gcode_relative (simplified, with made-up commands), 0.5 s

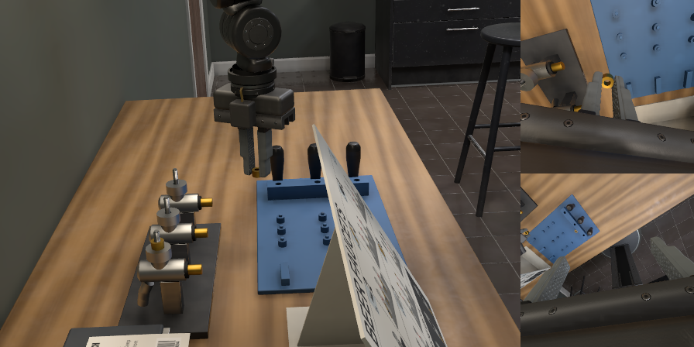R 456 20 511, 0 0 -100, 0 -100 0, 110. L 443 393 139, 0 0 -100, -100 10 0, 15. Camera 67 1291 552, 35 -85 -40, -93 -36 -5

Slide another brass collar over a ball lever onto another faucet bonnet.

T2 G91 G1 X61.1 Y86.3 Z29.2 A-0.2 B0.0 C-0.1 S7.3
